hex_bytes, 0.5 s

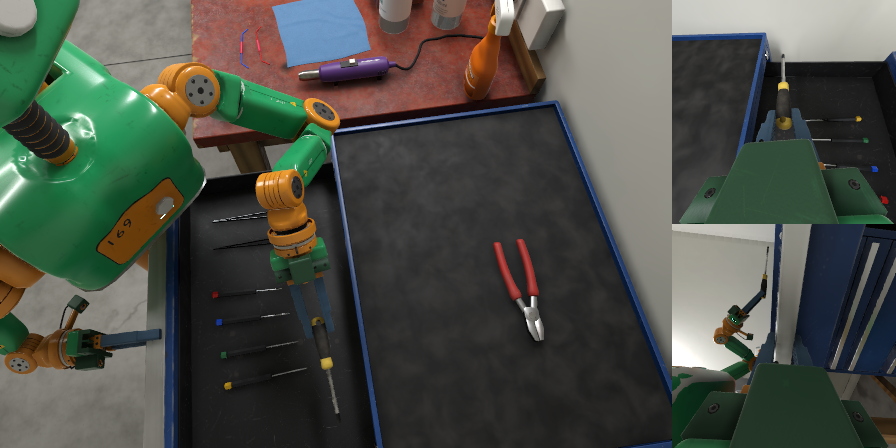R -338 791 120, 99 0 12, 0 100 0, 24. L -50 708 122, 20 67 -72, -96 0 -27, 22. Camera 855, -3 92 38, 100 3 0

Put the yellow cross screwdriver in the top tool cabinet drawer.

8038007FC800800800FEF506877AC48A1801760D46
